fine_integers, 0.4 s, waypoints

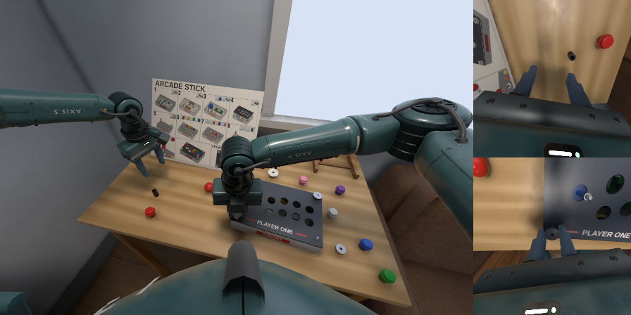R 355 6 70, 0 0 -100, 2 -100 0, 24. L 498 281 91, 0 0 -100, -87 50 0, 54. Base. Camera 111 2 509, 72 2 -69, 3 -100 0
35485,643,6956,31393,261,-10,2361,49826,28062,9139,15707,-27151,39,5425,0,0,0

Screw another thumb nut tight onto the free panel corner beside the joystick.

35482,533,6953,28842,-12447,61,1777,49832,28058,9135,15708,-27149,35,5425,-14,5,-1
